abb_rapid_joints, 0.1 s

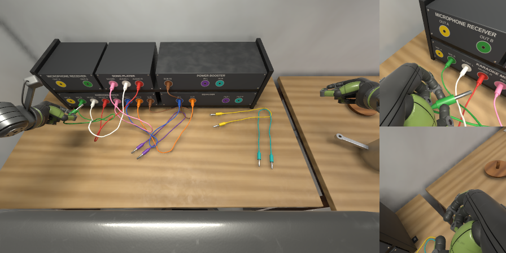R joints 73 98 -83 120 -128 38 -63, 463 -428 262, 54 52 -67, 56 -81 -18, 14, tips 17 27 106, 17 68 108, 6 44 74, -10 40 66, -22 39 59. L joints 53 93 -76 120 41 -45 117, 429 419 166, 34 -40 -85, -58 -80 15, 1, tips 19 -34 106, 19 -55 108, 7 -45 62, -10 -43 55, -22 -42 50. Torso joints 445. Base. Head 0 58. Camera 89 0 640, 53 0 -85, 0 -100 0
T_ROB_R: MoveAbsJ [72.6,98.3,-83.3,119.6,-128.0,38.3,-62.5], vmax, fine, tool0;
T_ROB_R: g_MoveTo 14.1;
T_ROB_R: Set_thumb [16.7,26.5,106.4];
T_ROB_R: Set_index [17.1,67.7,107.8];
T_ROB_R: Set_middle [6.0,43.6,74.5];
T_ROB_R: Set_ring [-9.9,40.1,65.8];
T_ROB_R: Set_little [-21.7,39.3,59.1];
T_ROB_L: MoveAbsJ [53.2,93.3,-76.2,120.4,41.1,-45.3,117.4], vmax, fine, tool0;
T_ROB_L: g_MoveTo 1.2;
T_ROB_L: Set_thumb [18.6,-33.8,106.5];
T_ROB_L: Set_index [18.8,-55.0,108.3];
T_ROB_L: Set_middle [6.6,-44.8,62.4];
T_ROB_L: Set_ring [-10.1,-43.4,55.4];
T_ROB_L: Set_little [-21.9,-41.5,50.4];
Set_torso [445.5];
Set_base [0.0,0.0,0.0];
Set_head [0.1,58.3];

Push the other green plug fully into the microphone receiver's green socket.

T_ROB_R: g_MoveTo 14.3;
T_ROB_R: Set_index [17.0,67.5,107.7];
T_ROB_R: Set_middle [6.0,43.6,74.4];
T_ROB_R: Set_ring [-9.9,39.9,65.6];
T_ROB_R: Set_little [-21.5,39.5,58.3];
T_ROB_L: MoveAbsJ [54.2,87.3,-74.5,122.0,37.0,-62.6,134.3], vmax, fine, tool0;
T_ROB_L: g_MoveTo 0.0;
T_ROB_L: Set_thumb [20.1,-53.8,94.0];
T_ROB_L: Set_index [24.3,-32.5,90.8];
T_ROB_L: Set_middle [6.6,-44.8,62.6];
T_ROB_L: Set_ring [-10.3,-43.6,54.8];
T_ROB_L: Set_little [-21.4,-41.5,50.5];
